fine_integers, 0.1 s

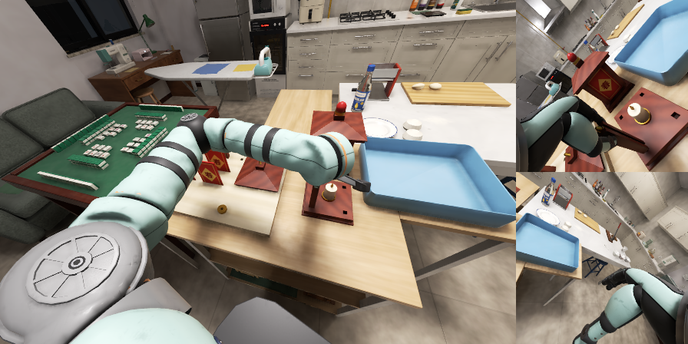R 379 -323 359, 0 0 -100, 92 -40 0, 81, tips 13 -10 103, 18 89 104, 3 90 105. L 484 104 153, 2 4 -100, -96 -26 -3, 7, tips 14 -24 104, 15 -48 106, 5 -38 53. Base. Head 33 38. Camera 166 46 528, 53 43 -73, 53 -84 -11
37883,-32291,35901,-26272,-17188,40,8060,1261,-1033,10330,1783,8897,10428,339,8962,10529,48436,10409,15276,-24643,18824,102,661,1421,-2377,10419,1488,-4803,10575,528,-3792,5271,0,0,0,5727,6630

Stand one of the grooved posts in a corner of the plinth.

37874,-32263,35894,-26277,-17190,50,8060,1258,-1031,10331,1785,8896,10429,337,8960,10529,48412,10377,14828,-24649,18818,90,0,1611,-3811,10003,1626,-3354,10007,527,-3742,5334,0,0,-2,5707,6612
